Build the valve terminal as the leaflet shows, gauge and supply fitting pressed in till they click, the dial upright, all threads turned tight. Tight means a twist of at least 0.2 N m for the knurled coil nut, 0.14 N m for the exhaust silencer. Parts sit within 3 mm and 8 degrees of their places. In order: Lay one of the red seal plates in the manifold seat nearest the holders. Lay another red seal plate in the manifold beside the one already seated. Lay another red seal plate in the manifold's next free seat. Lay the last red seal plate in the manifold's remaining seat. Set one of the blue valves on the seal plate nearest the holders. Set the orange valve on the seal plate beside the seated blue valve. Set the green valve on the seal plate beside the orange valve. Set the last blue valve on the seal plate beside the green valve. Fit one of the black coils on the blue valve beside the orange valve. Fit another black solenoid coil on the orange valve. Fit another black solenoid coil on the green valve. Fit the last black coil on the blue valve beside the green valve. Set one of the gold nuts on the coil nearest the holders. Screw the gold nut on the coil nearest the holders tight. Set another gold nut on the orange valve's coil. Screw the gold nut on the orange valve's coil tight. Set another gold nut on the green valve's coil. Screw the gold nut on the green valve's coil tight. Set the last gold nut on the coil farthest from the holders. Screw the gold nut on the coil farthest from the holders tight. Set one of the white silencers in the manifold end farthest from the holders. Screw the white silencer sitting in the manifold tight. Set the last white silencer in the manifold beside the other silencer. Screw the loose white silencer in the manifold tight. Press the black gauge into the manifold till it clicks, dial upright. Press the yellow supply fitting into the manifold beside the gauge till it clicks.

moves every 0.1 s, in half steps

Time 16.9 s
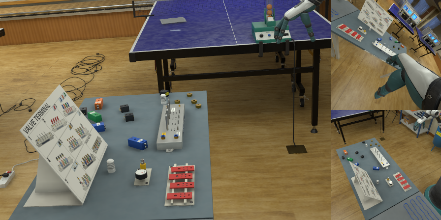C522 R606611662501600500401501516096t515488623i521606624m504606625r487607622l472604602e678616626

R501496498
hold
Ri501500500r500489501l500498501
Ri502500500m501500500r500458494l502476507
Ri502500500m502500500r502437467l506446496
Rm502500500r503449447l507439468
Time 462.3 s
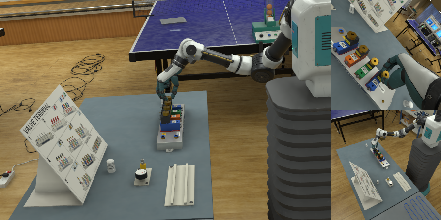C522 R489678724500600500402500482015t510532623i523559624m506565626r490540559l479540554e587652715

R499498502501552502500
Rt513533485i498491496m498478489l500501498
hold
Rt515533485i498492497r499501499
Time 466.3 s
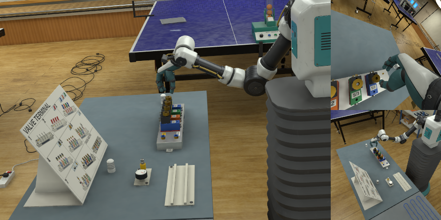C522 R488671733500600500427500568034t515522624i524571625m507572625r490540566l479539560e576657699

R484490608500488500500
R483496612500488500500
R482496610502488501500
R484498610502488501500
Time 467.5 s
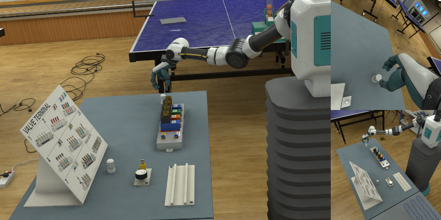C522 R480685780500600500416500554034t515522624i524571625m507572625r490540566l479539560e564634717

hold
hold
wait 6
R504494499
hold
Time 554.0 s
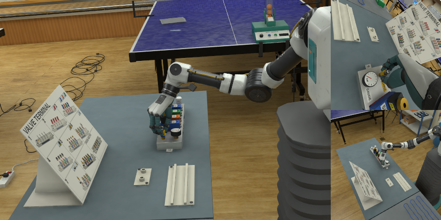C522 R483690663499600500425499434009t516535623i525560625m506560625r490543556l478542551e572647651

R501492498
R501490498
Rt503529487i496484494m499485492
R501490498t503531486m499484492
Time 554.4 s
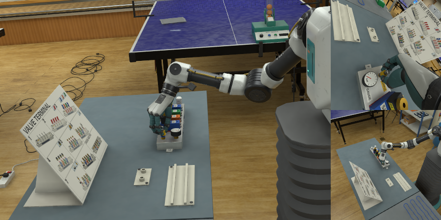C522 R483690663500600500425500434010t516535623i525560625m506560625r490543556l478542551e572647652

Rt504532484i495483493m500483491
Rm501484492
hold
hold
Rt502525489i498485494m500488494
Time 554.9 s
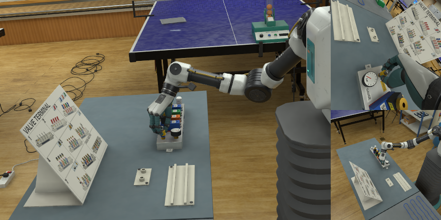C522 R483689664500600500425500434010t516535623i524562626m505559625r490543556l478542551e572647652

Rt500509497i499495498m500496498
Rt500499500i500501500m500501500
Rt500497500i499504500m500503500
Rt500496500i499505500m500505500
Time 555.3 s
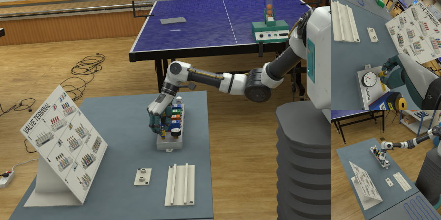C522 R482689663499600500425499434016t516532624i524564626m505562625r490543556l478542551e572647652

Rt500491500i499509500m500509500r500498504l500498504
Rt499491500i500505500m501507500r500499503l500499503
Rt499495501i500502500r500498507l501498506
R503496497r500500504l501500503
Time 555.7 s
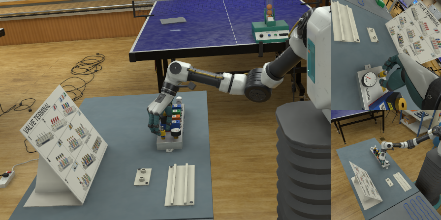C522 R482689663500600500425500434031t515524624i524570626m506569625r490541561l478540555e572647652

R503486497r500500504l500500503
R503472497r500500502l500500502
R503450497r500500502
R506432498
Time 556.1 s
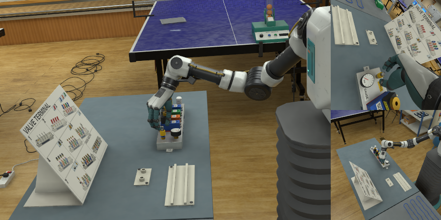C522 R483683663500600500425500434030t515524625i523570626m506569625r490541564l478540558e572646653

R522422498r500500501l501500501
R541420497r500499501
R551428497
R551438497r500499501l500499501
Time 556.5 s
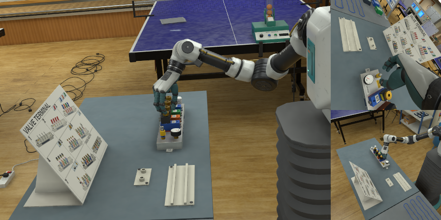C522 R490667663500600500425500434030t515524625i523570626m506569625r490541565l479540559e580642662

R538456496
R522474496
R509486495
R503494497
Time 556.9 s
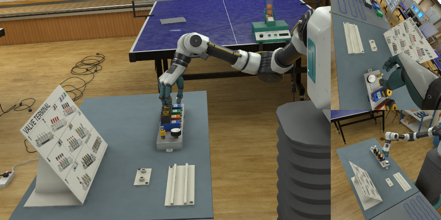C522 R495661663500600500425500434030t515524625i523570626m506569625r490540566l478539560e586637669

hold
hold
hold
hold
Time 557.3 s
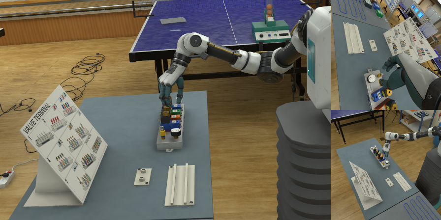C522 R495661663500600500425500434030t515524625i523570626m506569625r490540566l478539560e586637669

hold
hold
hold
hold
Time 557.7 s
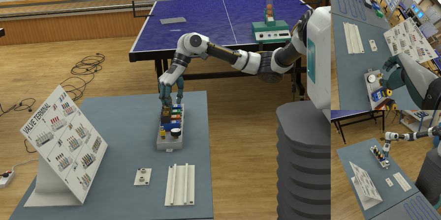C522 R495661663500600500425500434030t515524625i523570626m506569625r490540566l478539560e586637669

done
